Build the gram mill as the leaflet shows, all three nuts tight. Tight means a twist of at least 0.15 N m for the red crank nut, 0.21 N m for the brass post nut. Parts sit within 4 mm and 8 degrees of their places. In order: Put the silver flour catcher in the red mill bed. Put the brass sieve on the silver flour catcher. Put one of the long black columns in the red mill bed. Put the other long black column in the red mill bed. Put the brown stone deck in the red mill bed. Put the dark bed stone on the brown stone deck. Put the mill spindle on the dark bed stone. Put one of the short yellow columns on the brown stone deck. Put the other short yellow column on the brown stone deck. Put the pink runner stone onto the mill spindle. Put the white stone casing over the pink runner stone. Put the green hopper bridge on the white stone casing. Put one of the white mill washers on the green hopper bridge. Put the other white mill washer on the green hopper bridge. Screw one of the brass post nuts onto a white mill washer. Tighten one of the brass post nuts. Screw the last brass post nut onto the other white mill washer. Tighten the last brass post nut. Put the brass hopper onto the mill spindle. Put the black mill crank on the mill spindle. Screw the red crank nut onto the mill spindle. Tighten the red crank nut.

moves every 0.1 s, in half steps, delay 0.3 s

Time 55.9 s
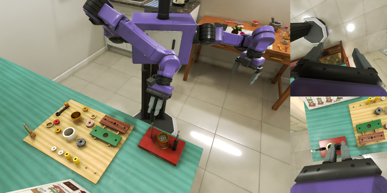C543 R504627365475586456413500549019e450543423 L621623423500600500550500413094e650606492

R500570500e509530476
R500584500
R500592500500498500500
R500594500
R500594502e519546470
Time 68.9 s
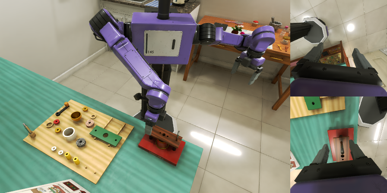C543 R498648365489599504537501593066e450552416 L621623423500600500550500413094e650606492

R332514500509472528500e438502517
R334526486507472528500e444514509
R337538472505474528500e454526499
R343546463505474528500e460534493
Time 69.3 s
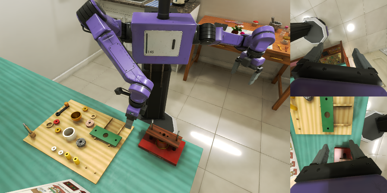C543 R474646369475597506524500597066e440549421 L621623423500600500550500413094e650606492

R345552457503476526500e462542489
R347556457503478524500e462546489
R347560461500482522500e460550491
R353562467500484518500e458552493
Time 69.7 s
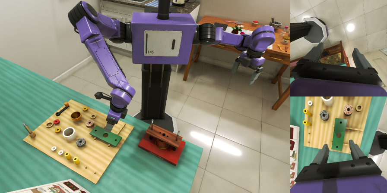C543 R450651366462592504511500599066e433553420 L621622423500600500550500413094e650606492

R369560477500488514500
R394552484
R428536492
hold
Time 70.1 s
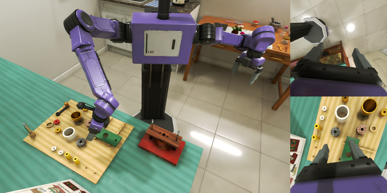C543 R429660360453588501501500600066e427560419 L621623423500600500550500413094e650606492

R482508498498498502500
hold
hold
hold
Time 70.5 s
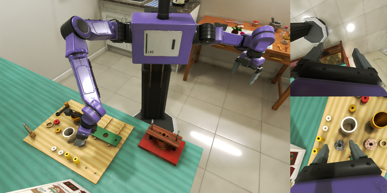C543 R418665358450587500499499600066e424563419 L621622423500600500550500413094e650606492

R500516502
R500532502
R500544502
R500548500
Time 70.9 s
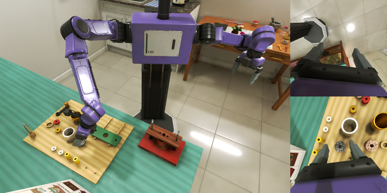C543 R417666358450587499498500600066e424564419 L621623423500600500550500413094e650606492

R500544500
R500538500
R500526502
hold
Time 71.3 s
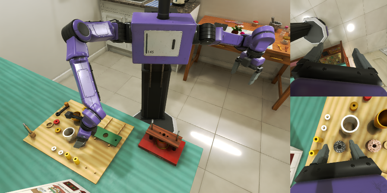C543 R417672358450586499498500600066e426567417 L621623423500600500550500413094e650606492

hold
R500502500500500500460
R500502500500500500460
R500500500500500500460
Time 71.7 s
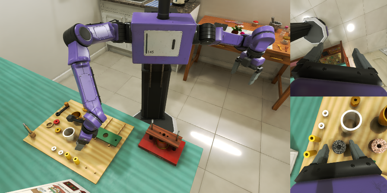C543 R417676359450586499498500600066e426569416 L621623423500600500550500413094e650606492

R500500500500500500490
R500500500500500500490
R500500500500500500490
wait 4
R506472500e490486510
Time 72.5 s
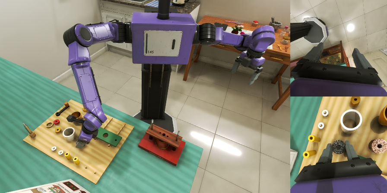C543 R417676359450586499498500600043e426569416 L621623423500600500550500413094e650606492

R516444500500496500500
R542412499500492500500
R572396500500486500500
R600396500500480500500
R622404499500476500500e538438511
R636416497502472500500e548448505
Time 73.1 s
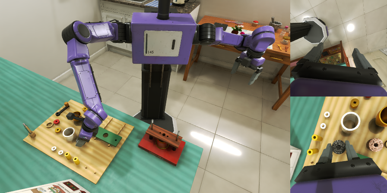C543 R420668358450587498496500600043e426563418 L621622423500600500550500413094e650606492

R642426497502472500500e554458501
R646434499502470500500e564464497
R650440499500470500500e568468496
R654444499500470500500e572474494
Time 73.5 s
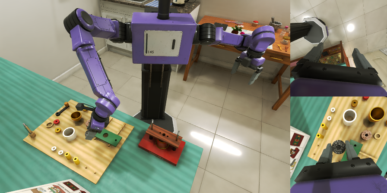C543 R438654358451587492484500599043e432554420 L621623423500600500550500413094e650606492

R654446499500470500500e574478494
R654448499500468500500e576482494
R654448499500468500500e578486496
R654450499500468500500e580490498
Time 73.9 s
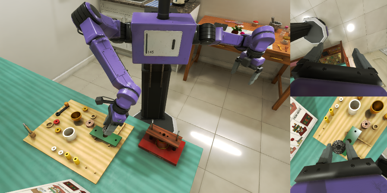C543 R457646358452587485471500596043e440551419 L621623423500600500550500413094e650606492

R656450501500468500500e582496498
R658456500500468500500e584502498
R658462500500468498500e588510496
R658482498500468498500e592522494
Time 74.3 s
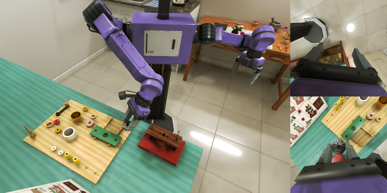C543 R482637357455586477454500589043e454548418 L621623423500600500550500413094e650606492

R648508499500470498500e590536490
R612554500e576552484
R570594500500486500500e558562479
R532608499e536560479
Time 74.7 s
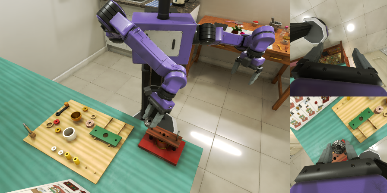C543 R506632357459587471441500580043e468550418 L621623423500600500550500413094e650606492

R510598500e522552482
R502568500498498498500
hold
hold
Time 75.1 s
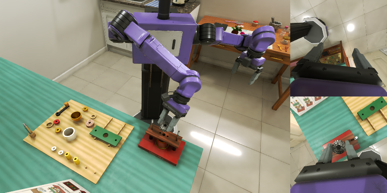C543 R517642357461587468435499576043e475557415 L621623423500600500550500413094e650606492

hold
hold
hold
hold
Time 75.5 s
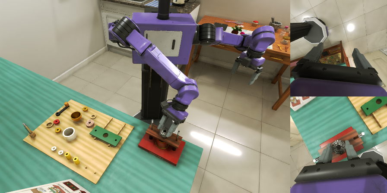C543 R518650357462587467434500575043e476561414 L621623423500600500550500413094e650606492

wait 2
R498502500
R498506500
R498508500
R498510500
R500510500
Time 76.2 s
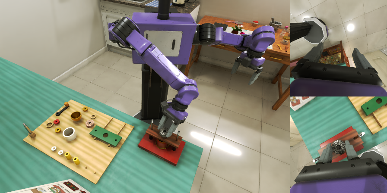C543 R517651357462587467434500575043e476562414 L621623423500600500550500413094e650606492

R500510500
R502510500
R500510500
hold
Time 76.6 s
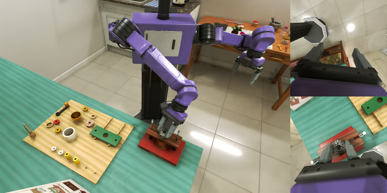C543 R517653357462587467434500575043e476562414 L621623423500600500550500413094e650606492

R500504500500500500513
hold
hold
hold
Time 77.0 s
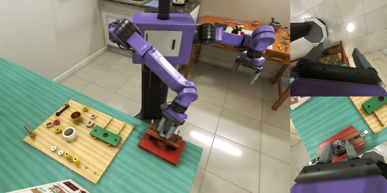C543 R517654357462587467434500575047e477563413 L621623423500600500550500413094e650606492

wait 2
R500474502
R500448502
R500408500
R494384500e474442521
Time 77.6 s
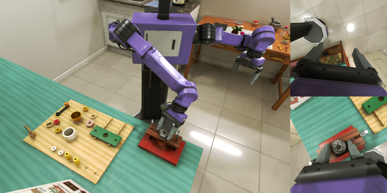C543 R517654357462587467434500575056e477563414 L621623423500600500550500413094e650606492

R468382503500504500500e455436523
R434398505500508500500
R404430508502512500500
R384460509502514500500
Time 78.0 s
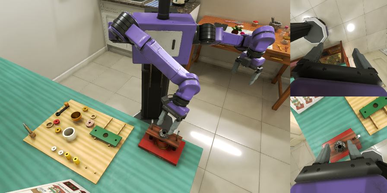C543 R517641357463587467434500575056e475557416 L621623423500600500550500413094e650606492

R378486509502514500500e414466514
R378500509500514502478e416476512
R382510509500514502500
R388514508500514502500
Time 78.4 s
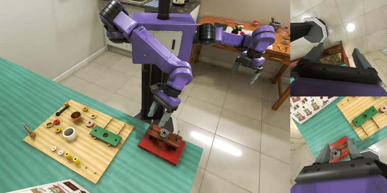C543 R502630358461587469439501579056e462547419 L621623423500600500550500413094e650606492

R392516508500514500500
R396516510502512500500
R398516510502512500500e432498516
R400516508502512500500e434502515
